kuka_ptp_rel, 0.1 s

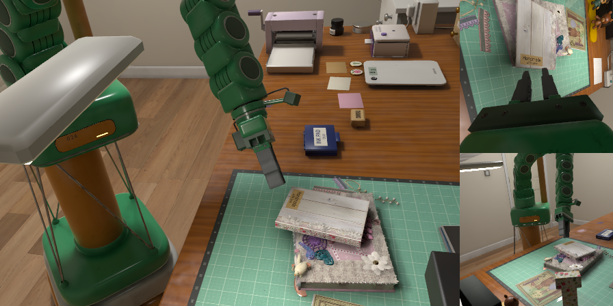R joints -22 12 -28 29 -37 -1 -129, 660 278 75, 66 -8 -75, 59 -55 59, 24. Camera 1146 -84 567, -72 40 -57, 54 84 -9

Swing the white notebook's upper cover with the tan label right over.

PTP_REL {A1 0.45, A2 0.17, A3 -0.47, A4 -0.02, A5 0.26, A6 -0.16, A7 0.37}
